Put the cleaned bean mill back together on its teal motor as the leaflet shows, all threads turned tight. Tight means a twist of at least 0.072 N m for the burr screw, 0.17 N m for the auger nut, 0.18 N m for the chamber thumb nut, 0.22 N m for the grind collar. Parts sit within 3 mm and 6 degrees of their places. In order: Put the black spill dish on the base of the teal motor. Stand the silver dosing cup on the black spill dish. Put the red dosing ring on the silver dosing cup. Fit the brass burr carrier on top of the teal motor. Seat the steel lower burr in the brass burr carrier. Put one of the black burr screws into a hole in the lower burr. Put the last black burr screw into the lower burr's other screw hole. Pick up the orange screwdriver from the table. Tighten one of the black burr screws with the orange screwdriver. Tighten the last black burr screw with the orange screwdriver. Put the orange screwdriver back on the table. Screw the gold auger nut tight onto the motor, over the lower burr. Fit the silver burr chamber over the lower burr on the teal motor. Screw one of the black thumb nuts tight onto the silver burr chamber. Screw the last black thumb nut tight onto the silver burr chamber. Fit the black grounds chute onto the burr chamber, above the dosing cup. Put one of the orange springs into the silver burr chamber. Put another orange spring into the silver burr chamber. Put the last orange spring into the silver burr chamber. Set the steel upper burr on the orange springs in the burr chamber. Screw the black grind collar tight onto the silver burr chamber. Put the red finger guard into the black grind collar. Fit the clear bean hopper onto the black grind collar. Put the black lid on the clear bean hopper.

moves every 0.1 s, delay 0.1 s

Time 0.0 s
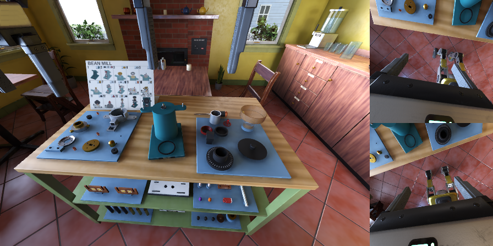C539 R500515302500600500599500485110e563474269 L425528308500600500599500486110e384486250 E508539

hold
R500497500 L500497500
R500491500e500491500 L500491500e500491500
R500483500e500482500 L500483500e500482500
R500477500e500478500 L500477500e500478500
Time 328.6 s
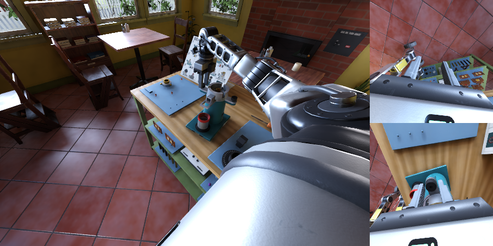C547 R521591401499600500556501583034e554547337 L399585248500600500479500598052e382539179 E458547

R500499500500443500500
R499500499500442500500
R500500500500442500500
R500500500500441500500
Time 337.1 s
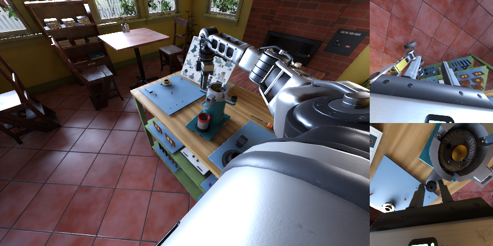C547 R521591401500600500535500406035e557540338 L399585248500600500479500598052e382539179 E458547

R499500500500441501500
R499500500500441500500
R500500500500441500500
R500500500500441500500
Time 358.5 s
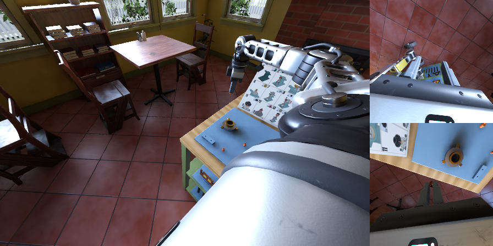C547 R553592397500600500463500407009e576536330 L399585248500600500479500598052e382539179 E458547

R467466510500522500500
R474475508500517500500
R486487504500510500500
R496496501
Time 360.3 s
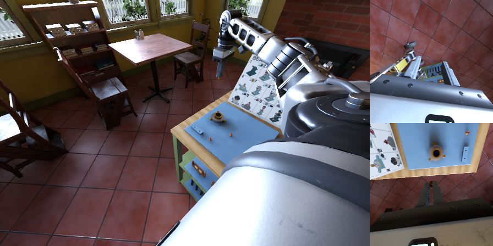C547 R540578401500600500436500423009e569535333 L399585248500600500479500598052e384539176 E458547

B438500502
B435500502
B433500501
B431500501
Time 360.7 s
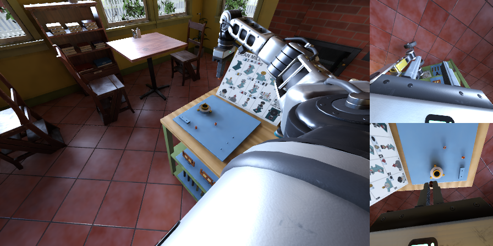C547 R540578401500600500436500423009e569535332 L399585248500600500479500598052e385539176 E458547

B429500502
B429500502
B429500502
B430499502
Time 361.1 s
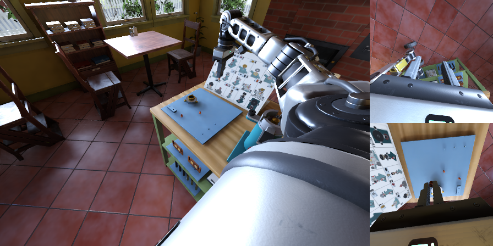C547 R540578401500600500436500423009e566535335 L399585248500600500479500598052e382539179 E458547

B432499502
B435500501
B438500501
B441500501
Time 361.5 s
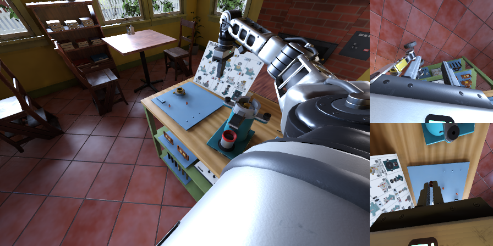C547 R540578401500600500436500423009e566535335 L399585248500600500479500598052e382539179 E458547

B446500502
B452500501
B457500501
B463500501
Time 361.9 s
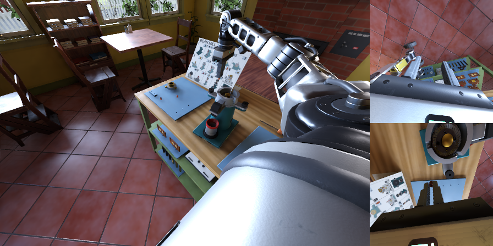C547 R540578401500600500436500423009e568535334 L399585248500600500479500598052e383539177 E458547

B470500501
B477500500
B484500500
B491500500
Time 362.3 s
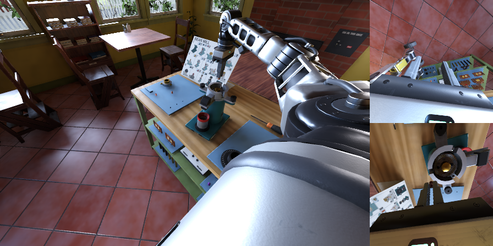C547 R540578401500600500436500423009e566535335 L399585248500600500479500598052e382539179 E458547

hold
hold
hold
hold
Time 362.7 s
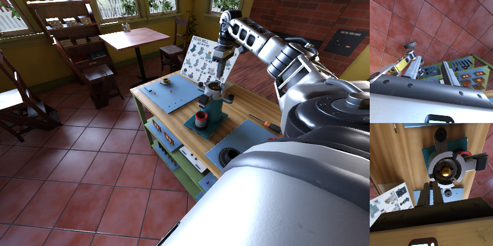C547 R540578401500600500436500423009e567535335 L399585248500600500479500598052e382539178 E458547

hold
R505501494
R509502490
R507502492
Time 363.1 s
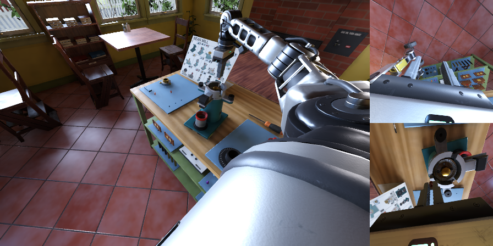C547 R541579399500600500436500423009e570535333 L399585248500600500479500598052e382539178 E458547

R502503497
R500507500
R500511500
R500512500
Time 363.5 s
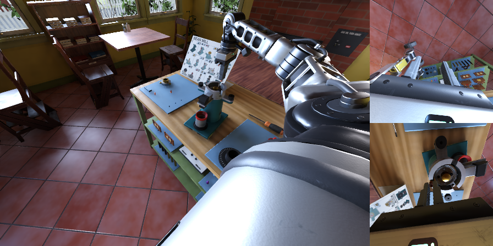C547 R542581398500600500436500423009e571536333 L399585248500600500479500598052e382539179 E458547

R500510500
R501511500
hold
hold
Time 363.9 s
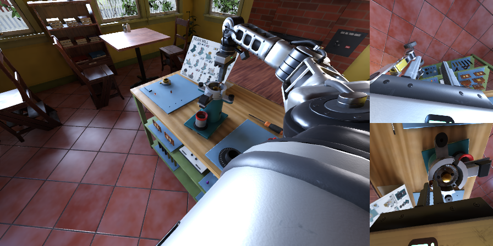C547 R542583399499600501436500423009e572536333 L399585248500600500479500598052e382539179 E458547

hold
R504505498498505499500
R503503499498510499500
R503503498498512499500
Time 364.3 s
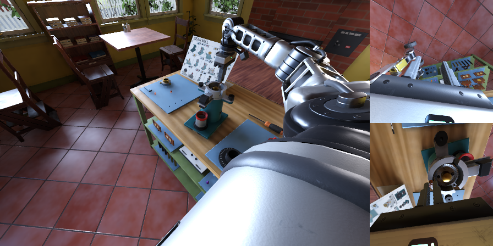C547 R542583399499600501431499428009e571536333 L399585248500600500479500598052e382539179 E458547

R502503498499511499500
R502503497499510499500
R502503497499508499500
R503503496498505499500
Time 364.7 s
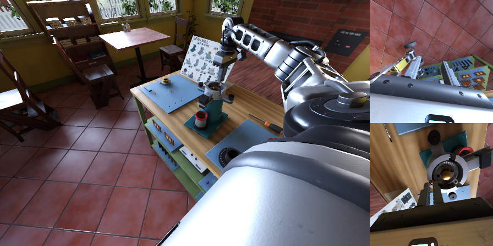C547 R542583399499600501422500437009e572536333 L399585248500600500479500598052e382539179 E458547

R503503496498503499500
R504504497
R504504498499499499500
R504504499499496499500
